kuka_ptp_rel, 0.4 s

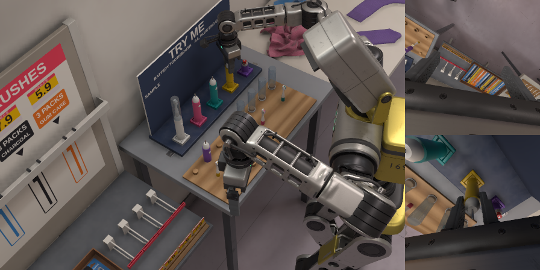R joints 82 55 -85 73 86 -86 159, 514 -390 125, 0 0 -100, 62 -78 0, 27. L joints 11 138 16 99 143 -104 19, 292 341 476, 0 0 -100, 0 100 0, 110. Torso joints 423. Base. Camera 114 1000 1514, 23 -59 -77, -96 -27 -8

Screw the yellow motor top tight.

R: PTP_REL {A1 -0.04, A2 -0.13, A3 -0.33, A4 -0.16, A5 0.08, A6 0.32, A7 -46.21}
R: GRIP(41.8)
L: PTP_REL {A1 0.06, A2 -0.13, A3 -0.11, A4 0.32, A5 -0.10, A6 0.22, A7 0.10}
SET_torso({t1 1.6})
